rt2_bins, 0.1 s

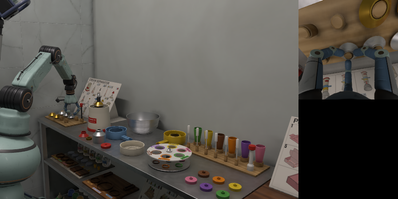R 452 373 35, 0 0 -100, 71 71 0, 26, tips 0 -20 134, 19 11 135, -19 11 135. Base. Camera -517 -1433 567, 68 71 -20, 72 -69 1

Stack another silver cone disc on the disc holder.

0 128 128 128 128 128 128 236 128 129 128 127 127 127 130 127 127 128 128 128
